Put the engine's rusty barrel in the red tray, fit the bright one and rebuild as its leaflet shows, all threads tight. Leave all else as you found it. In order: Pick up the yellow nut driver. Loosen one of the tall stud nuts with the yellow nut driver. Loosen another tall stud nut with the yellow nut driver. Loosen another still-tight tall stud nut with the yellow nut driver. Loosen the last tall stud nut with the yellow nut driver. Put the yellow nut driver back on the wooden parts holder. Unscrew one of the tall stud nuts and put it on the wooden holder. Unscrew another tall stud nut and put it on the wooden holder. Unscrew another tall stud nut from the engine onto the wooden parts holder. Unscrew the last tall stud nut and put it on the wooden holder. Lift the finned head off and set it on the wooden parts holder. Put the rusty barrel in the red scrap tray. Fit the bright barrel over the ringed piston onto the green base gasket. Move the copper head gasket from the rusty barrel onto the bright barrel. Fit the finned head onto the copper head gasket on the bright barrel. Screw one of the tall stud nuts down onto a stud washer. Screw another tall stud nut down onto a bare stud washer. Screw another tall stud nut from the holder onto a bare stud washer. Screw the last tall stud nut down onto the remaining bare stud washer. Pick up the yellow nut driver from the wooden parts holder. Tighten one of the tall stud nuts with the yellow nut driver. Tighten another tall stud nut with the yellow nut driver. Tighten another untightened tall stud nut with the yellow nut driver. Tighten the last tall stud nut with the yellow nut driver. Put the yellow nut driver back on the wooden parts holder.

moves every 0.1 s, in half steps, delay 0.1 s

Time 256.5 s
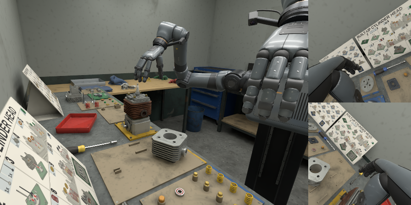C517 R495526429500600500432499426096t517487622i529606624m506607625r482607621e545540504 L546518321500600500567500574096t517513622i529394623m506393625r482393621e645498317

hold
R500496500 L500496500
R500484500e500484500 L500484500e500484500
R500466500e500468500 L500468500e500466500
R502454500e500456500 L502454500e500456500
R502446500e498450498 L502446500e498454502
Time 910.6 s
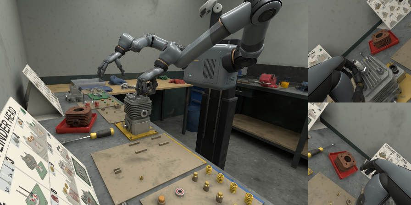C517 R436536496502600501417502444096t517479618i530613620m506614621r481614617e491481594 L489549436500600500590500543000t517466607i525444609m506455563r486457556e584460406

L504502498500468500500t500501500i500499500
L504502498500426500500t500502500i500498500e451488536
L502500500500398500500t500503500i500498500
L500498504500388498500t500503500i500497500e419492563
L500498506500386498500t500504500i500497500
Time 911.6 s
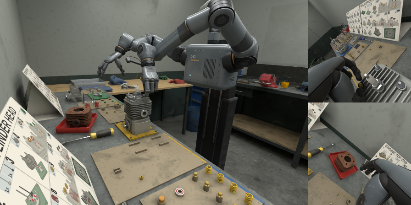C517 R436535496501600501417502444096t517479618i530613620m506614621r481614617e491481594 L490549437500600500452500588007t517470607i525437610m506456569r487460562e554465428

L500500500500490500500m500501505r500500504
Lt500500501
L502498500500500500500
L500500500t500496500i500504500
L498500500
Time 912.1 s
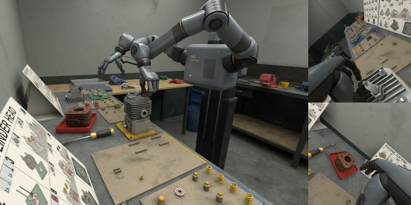C517 R436535496501600501417502444096t517479618i530613620m506614621r481614617e491481594 L490549437500600500443500582006t517470608i525437609m506457574r487460566e553466429

Lt500496500i500505500
L500500500i500505500
Lt500498500i500505500
Lt500502500i500500499
L500500500500502500500t501498498i500503498m500500499r500500499
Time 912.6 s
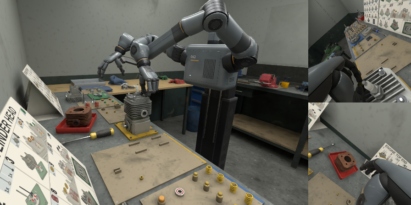C517 R436535496502600501417502444096t517479618i530613620m506614621r481614617e491481594 L490549437500600500443500582000t517466608i525443609m506457574r487460566e553466429

Lt501493496i499506496m500500497r500500497
L500500500500502500500t501491496i499508496
L500500500500504500500m500500497r500500497
L500500500500530500500t501491496i499509495m500500497r500500497
L500500498500572500500m500500497r500500497
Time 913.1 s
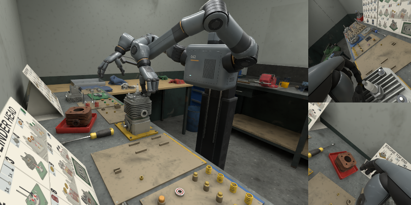C517 R436535496502600501417502444096t517479618i530613620m506614621r481614617e491481594 L490549437500600500447500585000t517465607i525444608m506456571r487460563e554465428

L502500496500602502500i499510495m500500497r500500497e553466461
L502500496500610502500t502492497m500500497r500500497
L500500496500612500500e572478444
L500500496500612500500m500500497r500499498
L500500496500612500500e583502435
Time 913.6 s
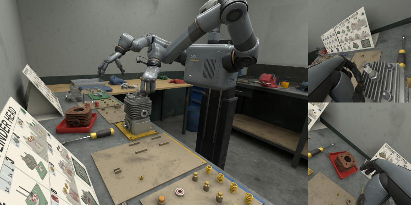C517 R436535496502600501417502444096t517479618i530613620m506614621r481614617e491481594 L490549436500600500529500596000t517465607i525444609m506456567r487460559e567459418

L498500496502612500500
L500500496500588502500m500499498r500499499e563514457
L500500496500542502500
hold
hold
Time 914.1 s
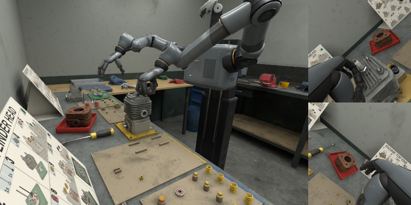C517 R436535496502600501417502444096t517479618i530613620m506614621r481614617e491481594 L489549436500600499590500543000t517465607i525444609m506455563r487458557e583461406

hold
hold
L502500498500496500500t501494497i499507495r500499500
L502500498500486500500t501498499i500503498
L502502498502448500500t500501500i500499500r500501500
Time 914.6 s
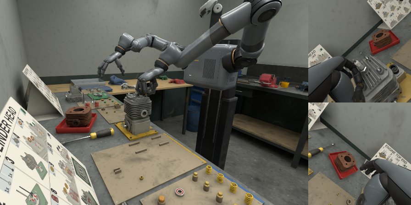C517 R436535496502600501417502444096t517479618i530613620m506614621r481614617e491481594 L489549436500600500589500545000t517465607i525444609m506455563r486458557e583460406

L504500500502408500500t500501500r500501500e436486546
L502500502500390498500t500502500i500498500
L500500504498388498500t500503500i500497500e417498567
L500500506498388498500t500504500i500496500
L500500506500386498500t500504500
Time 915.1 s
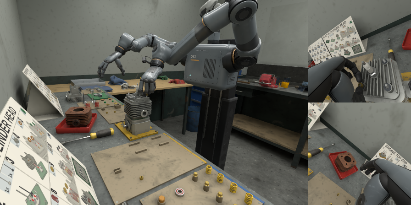C517 R436536496502600501417502444096t517479618i530613620m506614621r481614617e491481594 L490549436500600500522500598004t517468607i525441609m506455563r487458557e564460420

L500500506500386498500t500502500i500497500m500501502r500500502e434528554
L500500506500396498500t501500500m500500506r500501505
L500500506500436498500m500499507r500502506
L500500502500476498500m500500506r500501506
Lm500500505r500500505
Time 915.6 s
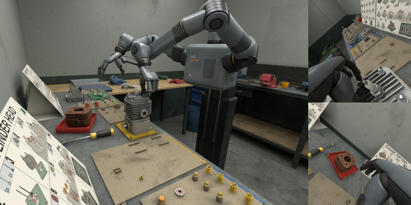C517 R436536496502600501417502444096t517479618i530613620m506614621r481614617e491481594 L490549437500600500443500582008t517470607i525437609m506455569r487460562e553466429

Lm500501504
Lt500498501i500503500m500500503r500500502
Lt500496501i500506500m500500502
Lt500496500
Lt500496500i500506500
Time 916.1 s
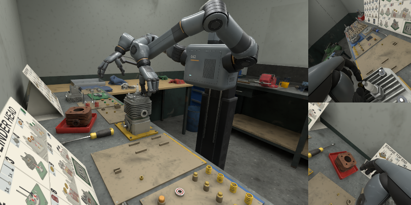C517 R436535496502600501417502444096t517479618i530613620m506614621r481614617e491481594 L490549437500600500443500582004t518469608i525440609m506456574r487460566e553466429

Li500501500
L500500500500502500500t500501499i500502498
Lt501497497i500506496m500500498r500500498
Lt501495497i500508496m500500497r500500497
L500500500500502500500m500500497
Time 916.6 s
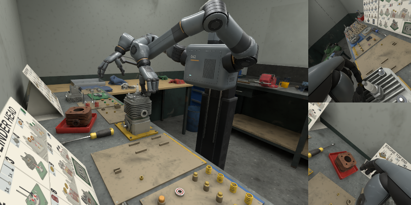C517 R436535496502600501417502444096t517479618i530613620m506614621r481614617e491481594 L490549437500600500443500582000t518466607i525444609m506456574r487460565e553466429

L500500502500504500500t501494498i500507496m500500497r500500497
L500500502500512500500t501495498i500506496m500500497r500500497
L500500500500550502500t501496499i500505497m500500497r500500497
L500500498500590502500t501495498i500506496m500500497r500500497e544466470
L502500496500608500500i499507496m500500497
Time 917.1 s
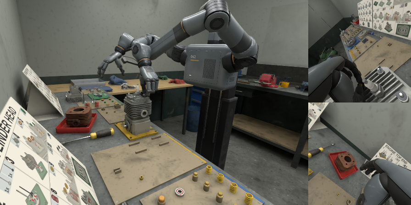C517 R436536496502600501417502444096t517479618i530613620m506614621r481614617e491481594 L490549437500600500467500594000t517466607i525444609m506456569r487460561e558462425

L502500496500612500500t501494497i499508495m500500497r500499497
L500500496500614500500t501493497m500500497e575484442
L500500496500614502500t502491497i499510495m500500497
L500500498500614502500m500499498r500499499e585506437
L500500498500606500500
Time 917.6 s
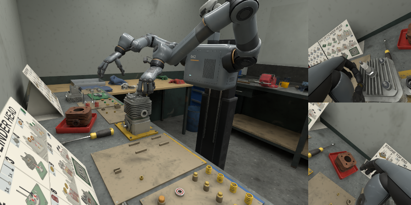C517 R436535496502600501417502444096t517479618i530613620m506614621r481614617e491481594 L489549436500600500558500582000t516465607i525445609m506456565r487459557e573459413

L502500498500566500500r500499499
hold
L502502498
hold
Lt502494497i500508495
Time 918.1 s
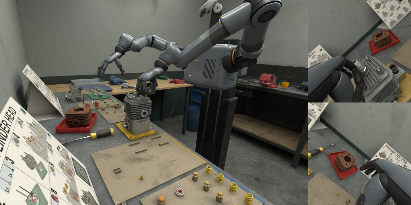C517 R436535497502600501417502444096t517479618i530613620m506614621r481614617e491481594 L489549436500600499590500543000t517465607i525445610m506455563r486458556e583461405

L502502498502496500500t501498499i500503498
L502502498500486500500t500501500i500499500
L504502500500448500500t500502500e466488527
L504500500500408500500t500502500i500498500
L502500504500390500500t500503500i500498500e421488561
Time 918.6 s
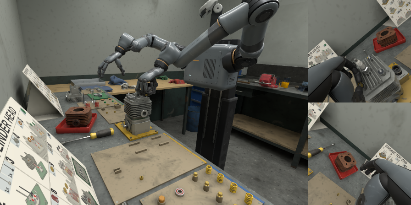C517 R436535496502600501417502444096t517479618i530613620m506614621r481614617e491481594 L490549436500600500581500559001t517466607i525443610m506455563r486458556e580460408

L500500506500388498500t500505500i501494499m500500502r500501502
L500498504498386498500m500501505r500501505e421508565
L502498504498386498500t500501501i500497500m500500506r500502506
L500498506500388498500m500500506r500501506
L500500506500396498500m500500505r500501505e445532543
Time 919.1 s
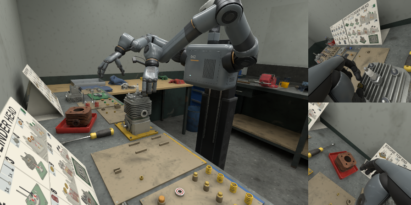C517 R436535496501600501417502444096t517479618i530613620m506614621r481614617e491481594 L490549436500600500479500598008t517471608i525437609m506455569r487460562e557463425

L500500504500434498500m500501505r500500504
L500500502500476498500
hold
hold
Lt501498500i500503500
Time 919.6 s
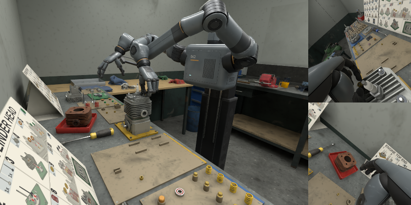C517 R436535496502600501417502444096t517479618i530613620m506614621r481614617e491481594 L490549437500600500443500582007t517470608i525437609m506456575r487460566e553466429

Lt501495500i500506500
hold
Li500506499
Lt500501499i500502499
Lt500497497i499505496m500500498r500500498
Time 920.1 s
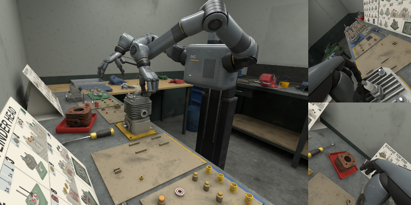C517 R436535496502600501417502444096t517479618i530613620m506614621r481614617e491481594 L490549437501600500443500582000t518466608i525443610m506456575r487460567e553466429

L500500500500502502500t501493496i499508495m500500497r500500497
Lt501491496i499509495m500500497
L500498502500504500500t501491496i499509495m500500497r500500497
L500498502500512500500t501493497i499508496m500500497r500500497
L500500500500550500500t501496499i499506497m500500497r500500497
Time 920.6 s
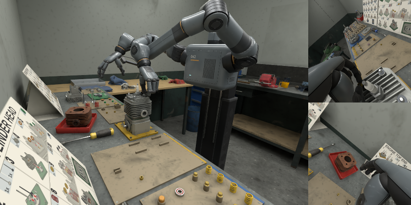C517 R436535496502600501417502444096t517479618i530613620m506614621r481614617e491481594 L490549437500600500446500584000t517465607i525444609m506456571r487460563e554465428

L500500498500590500500t502495499m500500497r500500497
L502498498500608502500t502494498i499508496m500500497e559466459
L502498496500612502500t502493497m500500497r500499497
L500500496500614500500t502492496i499510494m500500497
L498500498500614500500e579496439
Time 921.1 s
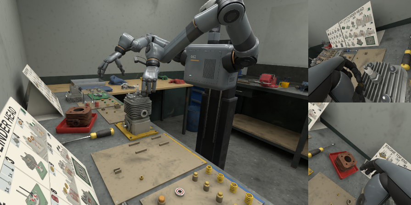C517 R436535496502600501417502444096t517479618i530613620m506614621r481614617e491481594 L490549436500600500529500596000t517465607i525444610m506456566r487459558e569459416

L498500498500612502500m500499498r500499499
L498500498500604502500e576514446
L500500498500566502500r500499499
hold
hold
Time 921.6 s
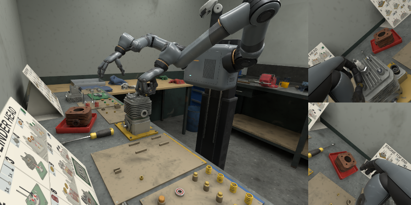C517 R436535496502600501417502444096t517479618i530613620m506614621r481614617e491481594 L489549436500600500589500545000t516465607i525444609m506455563r487458557e583461406

hold
L502500500500496500500t502495498i499507496
L502500500500486500500t501498500i500502499
L502500500502448498500t500501500i500499500e464490525
L504500502502408498500t500502500
